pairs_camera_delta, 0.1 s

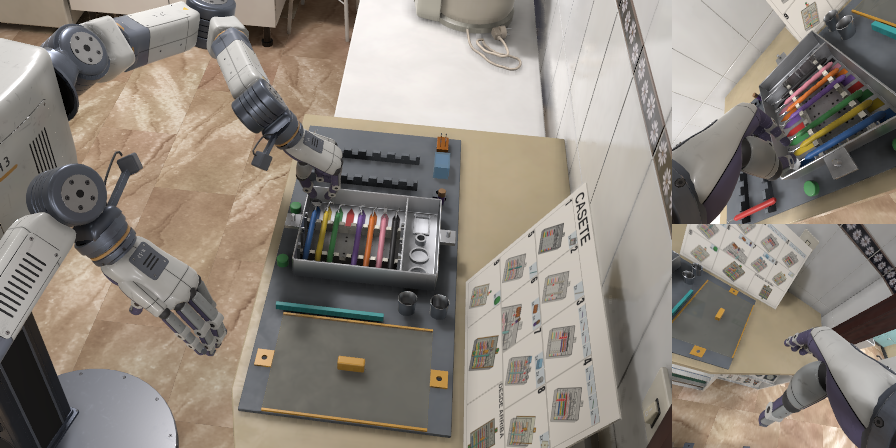R -205 123 1020, -2 71 71, 94 25 -22, 96, tips 15 -12 123, 21 106 124, 4 106 125, -13 107 122, -28 104 102. L -29 -58 1478, 0 62 78, -99 -8 6, 4, tips 15 -33 124, 16 -61 126, 7 -43 67, -10 -42 60, -22 -41 53. Base. Camera 1078, 2 -71 -71

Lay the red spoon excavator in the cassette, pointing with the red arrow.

R: position x=+0 y=-1 z=+0 rotation rx=-0.1 ry=+0.0 rz=+0.0 | L: position x=-6 y=-39 z=+37 rotation rx=-2.0 ry=+0.2 rz=+0.4 grip=-1 thumb thumb_x=+0 thumb_y=+1 thumb_z=+0 index index_x=-1 index_y=+1 index_z=+0 middle middle_x=+0 middle_y=+1 middle_z=+4 ring ring_x=+1 ring_y=+3 ring_z=+4 little little_x=+0 little_y=+1 little_z=+4 | base forward=+0 left=+0 turn_left=+0.0
